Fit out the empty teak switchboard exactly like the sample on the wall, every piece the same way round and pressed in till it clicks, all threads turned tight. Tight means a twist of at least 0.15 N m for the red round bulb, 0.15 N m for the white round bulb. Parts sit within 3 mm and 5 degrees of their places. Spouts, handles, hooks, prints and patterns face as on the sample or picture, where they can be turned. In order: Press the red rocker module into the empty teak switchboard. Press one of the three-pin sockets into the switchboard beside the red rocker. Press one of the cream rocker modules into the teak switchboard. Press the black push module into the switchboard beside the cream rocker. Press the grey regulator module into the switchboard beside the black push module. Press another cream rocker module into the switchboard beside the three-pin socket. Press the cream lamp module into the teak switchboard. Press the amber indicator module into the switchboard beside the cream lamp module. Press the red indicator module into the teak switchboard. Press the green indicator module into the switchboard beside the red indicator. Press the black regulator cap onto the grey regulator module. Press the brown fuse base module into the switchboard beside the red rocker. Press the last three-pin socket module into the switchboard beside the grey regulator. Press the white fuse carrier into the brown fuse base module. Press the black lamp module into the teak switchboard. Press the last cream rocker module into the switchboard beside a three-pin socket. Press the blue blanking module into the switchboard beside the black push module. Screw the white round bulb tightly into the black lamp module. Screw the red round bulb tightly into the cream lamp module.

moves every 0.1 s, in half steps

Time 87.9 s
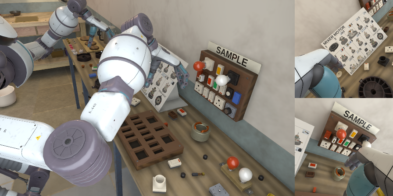C533 R522604438501600499599500513119t521486652i530630654m506630655e469590330 L434609561500600500401500488119t521514652i530370654m506370654e329630591

hold
Re497486496
Re490458488
Re485440481
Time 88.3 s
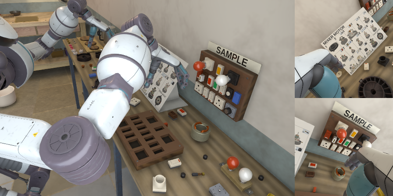C533 R522604439501600499599500513119t521486652i530630654m506630655e468587329 L435610561500600500401500488119t521514652i530370654m506370654e329630591

Re480434481
Re480434486
Re478432486
Re478434491
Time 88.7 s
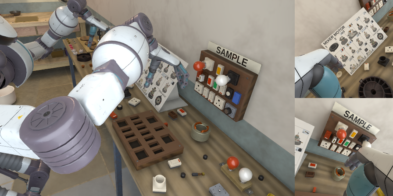C533 R522604438501600499599499513119t521486652i530630654m506630655e464573326 L434609561500600500401500488119t521513652i530370654m506370654e329630591

R500500500e476438490
Re475434496
Re474434498
Re475438501
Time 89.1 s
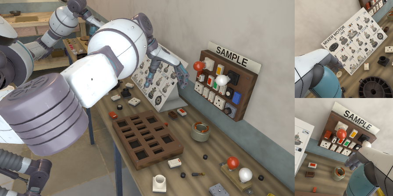C533 R522604438501600499599500513119t521486652i530630654m506630655e459560325 L434609561500600500401500488119t521514652i530370654m506370654e329630591

Re473438504
Re471436508
Re470438510
Re472442511
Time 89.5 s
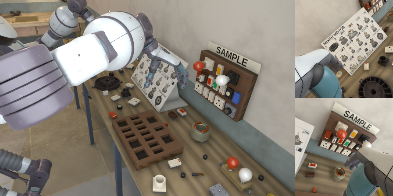C533 R522604438501600499599500513119t521486652i530630654m506630655e453547326 L434609561500600500401500488119t521514652i530370654m506370654e329630591

hold
hold
hold
hold
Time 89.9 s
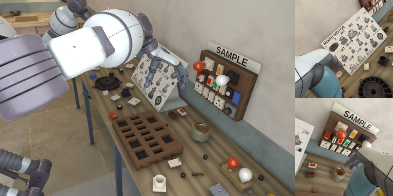C533 R522604438501600499599500513119t521486652i530630654m506630655e451543327 L434609561500600500401500488119t521514652i530370654m506370654e329630591

hold
hold
B500499508
B501497524
B503494543
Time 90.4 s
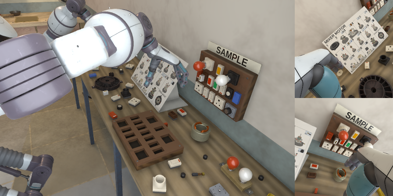C533 R522604443501600499599499516119t521486652i530630654m506630655e454543330 L431609563500600500401500485119t521513652i530370654m506370654e325630590

B504492557
B505491566
B505491570
B505492568
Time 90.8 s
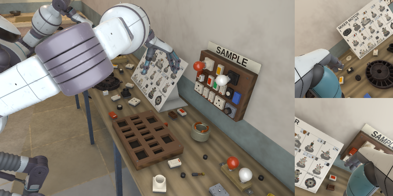C533 R517604474501600499594500533119t521486652i530630654m506630655e470543351 L406609577500600500405500468119t521514652i530370654m506370654e297630584

B504493559
B503494545
B502496528
hold
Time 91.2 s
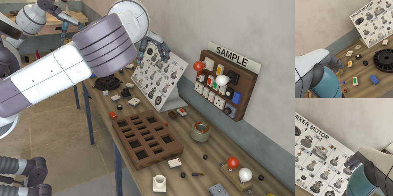C533 R509604498501600499589500545119t521486652i530630654m506630655e480543369 L385610584500600500411500455119t521514652i530370654m506370654e276630577

hold
hold
hold
hold
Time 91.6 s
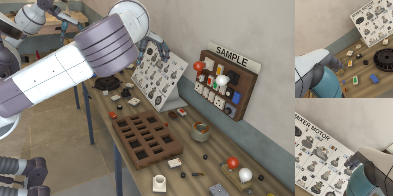C533 R509604498501600499589499545119t521486652i530630654m506630655e480543369 L386609584500600500411500455119t521514652i530370654m506370654e276630577

E494499
E474497
E444494
E420492
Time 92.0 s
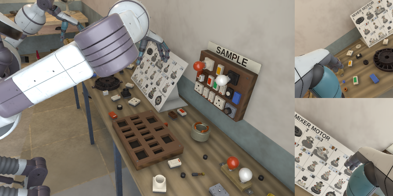C533 R509604498501600499589499546119t521486652i530630654m506630655e480543369 L385609584500600500411500455119t521514652i530370654m506370654e276630577

E416492
E435494
hold
hold
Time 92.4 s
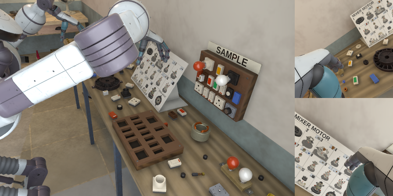C533 R509604498501600499589499546119t521486652i530630654m506630655e480543369 L385609584500600500411500455119t521514652i530370654m506370654e276630577

hold
hold
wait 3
Li499500500m500503500
Li497500500m500524497
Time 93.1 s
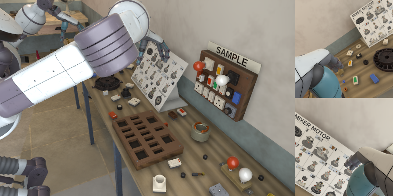C533 R509604498501600499589499546119t521486652i530630654m506630655e480543369 L385609584500600500411500455119t521514652i530370654m506370654e276630577

Li494500500m501558479
Li493500499m502569450
Lm502549445
Lm502520460
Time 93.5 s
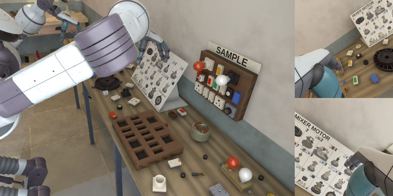C533 R509604498501600499589499546119t521486652i530630654m506630655e480543369 L385609584500600500411500455084t521514652i522374654m508444603e276630577

hold
Lm501501494
Lm500500498
Ri499500500m500497500
Ri497500500m500476497
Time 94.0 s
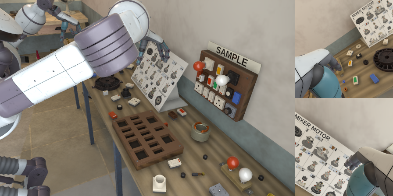C533 R509604498501600499589499546119t521486652i530630654m506630654e480543369 L385609584500600500411500455083t521514652i522375654m509446593e276630577

Ri494500499m501442479
Ri493500499m502431450
Rm502451445
Rm502480460
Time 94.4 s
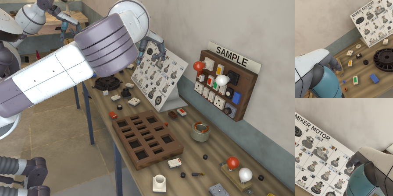C533 R509604498501600499589499546087t521486652i523629653m507558610e480543369 L385609584500600500411500455083t521514652i522375654m508446593e276630577

hold
Rm501499494
Rm500500498
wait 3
L503500499
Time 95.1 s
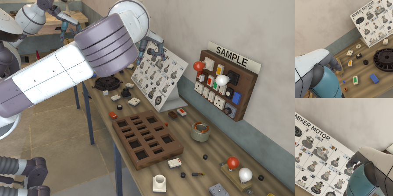C533 R509604498501600499589499546085t521486652i522629653m508554593e480543369 L385609584500600500411500455083t521514652i522375654m508446593e276630577

L505502498
L506502496
L509502495499500497500e508508501
L511502494e510510502
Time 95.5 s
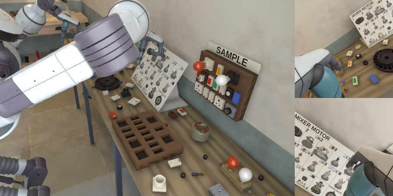C533 R509604498501600499589499546085t521486652i522629653m508554593e480543369 L387610584500600500411500455083t521514652i522375654m508446593e277630577

L513504495497502497500e510510502
L514506493e507506503
L517506490499502497500e507506503
L520504489499502497500e509506504
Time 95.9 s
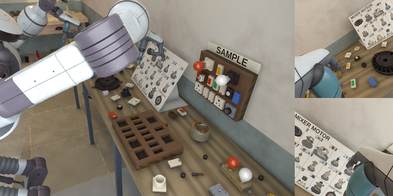C533 R509604498501600499589499546085t521486652i522629653m508554593e480543369 L390611582502600498410501456083t521514652i522375654m508446593e279631578

L523504488498502495500e512508503
L524506486498502495500e518510504
L527508484497502497500e517510505
L528506482497502497500e519508506
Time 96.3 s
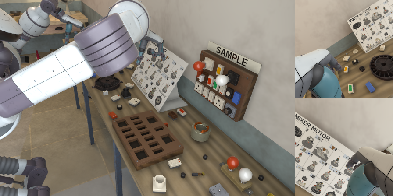C533 R509604498501600499589499546085t521486652i522629653m508554593e480543369 L395612579505600497410503457083t521514652i522375654m508446593e282632579

L530506481496504494500e522510505
L531504479496504494500e524510506
L534506478496504494500e524508506
L535506476498504495500e525508507
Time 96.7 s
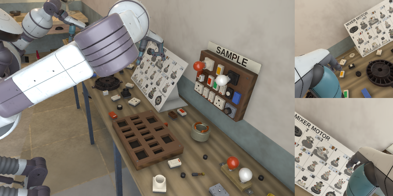C533 R509604498501600499589499546085t521486652i522629653m508554593e480543369 L401613575508600495409505459083t521514652i522375654m508446593e286633580

L538506473496504494500e525508507
L539502471496504494500e525508509
L540502470496504494500e529506509
L539502467496506494500e534508508
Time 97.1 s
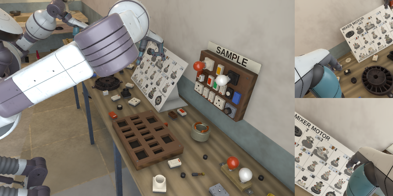C533 R509604498501600499589499546085t521486652i522629653m508554593e480543369 L409614569511599492408507462083t521514652i522375654m508446593e291634582

L540502465497506492500e532508508
L540502463497506492500e532506508
L541502461496504494500e535504509
L542502464495504496500e540504509
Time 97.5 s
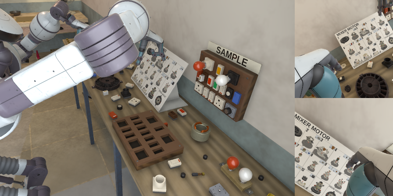C533 R509604498501600499589499546085t521486652i522629653m508554593e480543369 L416614563515598490407510465083t521514652i522375654m508446593e298634584

L540504463493504497500e542506508
L540502463492504499500
L540502463492502499500
L540500463492502499500e544498509
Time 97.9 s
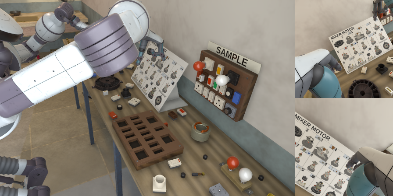C533 R509604498501600499589499546085t521486652i522629653m508554593e480543369 L426614554515598484406510467083t521514652i522375654m508446593e307635586

L541502461492502499500e542494508
L540500459494502499500e544490509
L539500456494502499500e545490507
L539498456e547486508
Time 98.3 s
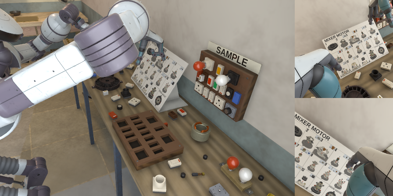C533 R509604498501600499589499546085t521486652i522629653m508554593e480543369 L434615545515597480406508468083t521514652i522375654m508446593e317633588

L537496457496502500500e545482507
L537496455e547480508
L535496456497502501500e545476507
L533498456e546474505
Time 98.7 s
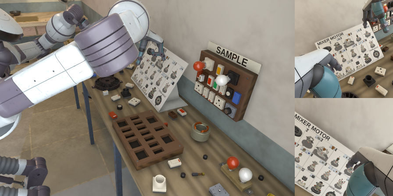C533 R509604498501600499589499546085t521486652i522629653m508554593e480543369 L441614538514596478405507468083t521514652i522375654m508446593e327629589

L533496456499502502500e543470506
L530496457499500502500e542466503
L529496458499500502500e540466503
L527498459501500503500e540464503
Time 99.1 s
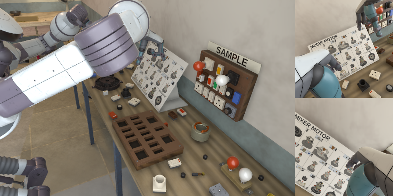C533 R509604498501600499589499546085t521486652i522629653m508554593e480543369 L448613528512597477405505469083t521514652i522375654m508446593e336622590

L523498462e536464503
L523498464503500503500e533460504
L522498466503500503500e535458500
L521498468503498503500e533458499
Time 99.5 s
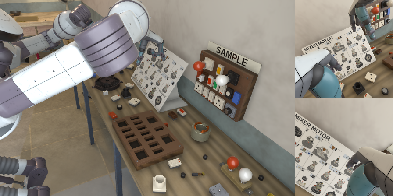C533 R509604498501600499589499546085t521486652i522629653m508554593e480543369 L453613520509597479405502469083t521514652i522375654m508446593e344614590

L517500471505498502500e529460500
L516500474505498502500e530458496
L516500479506496505500e529458498
L515502481506494505500e530458496
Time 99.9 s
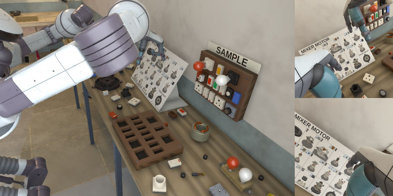C533 R509604498501600499589499546085t521486652i522629653m508554593e480543369 L456613515507598483406501467083t521514652i522375654m508446593e350606590

L514502482506496505500e529456493
L513502486506496505500e525458494
L509500489506494505500e519460496
L509502489507494503500e520462494
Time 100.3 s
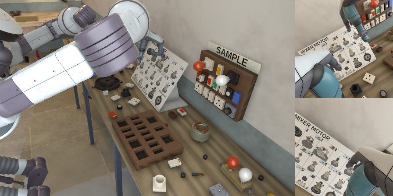C533 R509604498501600499589499546085t521486652i522629653m508554593e480543369 L458614512504599488407499464083t521514652i522375654m508446593e356597589

L509500491507494503500e521462492
L510500493507494503500e518464493
L507500494505494502500e511464494
L505500498505496502500e510466493
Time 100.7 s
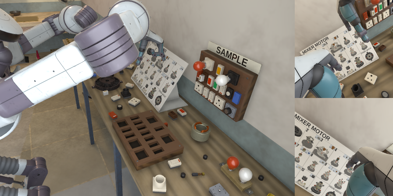C533 R509604498501600499589499546085t521486652i522629653m508554593e480543369 L460614511502600493409499459083t521514652i522375654m508446593e359590587

L504500500505496502500e511472496
Re500500500 L504500500506496501500e510474493
L504498500506496501500
L503500499505496502500e507474494
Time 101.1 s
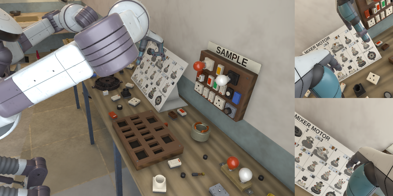C533 R509604498501600499589499546085t521486652i522629653m508554593e480543369 L461614511501600496410499457083t521514652i522375654m508446593e361584586

L504500500504496502500e504476495
Le502480495
L501500503502498501500
L501498503503498499500
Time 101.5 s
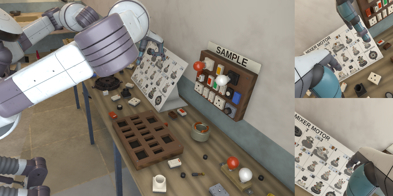C533 R509604498501600499589499546085t521486652i522629653m508554593e480543369 L462614511500600499411500455083t521514652i522375654m508446593e362580585

hold
L500500500502500501500
hold
hold
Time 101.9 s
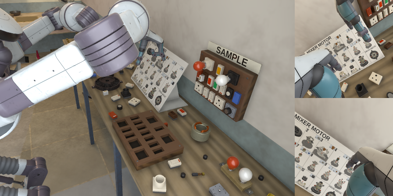C533 R509604498501600499589499546085t521486652i522629653m508554593e480543369 L462614511500600500411500455083t521514652i522375654m508446593e362580585

hold
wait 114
R497500497500496500500t500502501i499491502e505512494 L500500504500502500500t500498501i499503501
R488500492500488500500t500506501i499487502e511524481 L502500514500508500500t500495501i499506500
R471502481500470500500t500509501i500485501e523554453 L505500537504524502500t500491501i500509500e458512516
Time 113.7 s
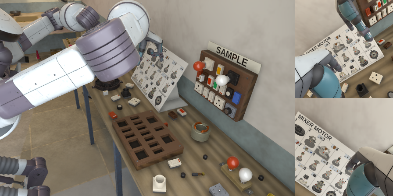C533 R507604497501600499586499551077t522489652i521619655m508554593e481545368 L462614513500600500409500458078t522511652i521381656m508446593e361581585

R456504467500452500500t500511501i500488500e529578430 L507500562505540502500t500489501i500509499e435520524
R442522454502436501500t500511501i500489500 L506500584506556501500t500488501e418532523
R431542449501426503500i500490500 L508500600506566501500i500505499e413542523
R427564448501422503500t500504498i500489500 L509500609509570500500t500496498i500507500e421538515
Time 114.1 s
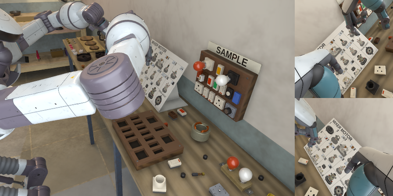C533 R495609488502600500555499584058t522501654i521605654m508554593e485560352 L463614531500600506400500498060t522498654i522389654m508446593e347586589

R428580450501422503500t500506499i500495500 L509502609509570500500t500494499i500510500e442534512
R431590449501424503500t500509499i500494500 L510504605507568499500t500492499i500511500e459530508
R432592450501424503500t500510500i500495500 L511502603508568497500t500490500i500505500e476526505
R431594449498424504500t500511500 L509502603509568495500t500489500i500505500e490518502
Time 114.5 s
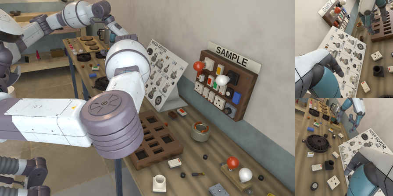C533 R481627478502600501505499600044t522511653i521597654m508554593e486576338 L466614552506599510411500545046t522489653i522400654m508446593e338593591

R430594451498424504500t500502500i500499500 L507508606509570495500t500499500i500501500
R428596450498424504500t500504500i501495500m500500498 L507516608506570496500t500497500i500506500m500500498
R434596456498430504500t500501500i500499500m500500499 L508538611507572494500i500501500m500500499
R445594462498440504500t500505500m500499500e505560498 L510562611507572494500t500495500i500502500m500500501
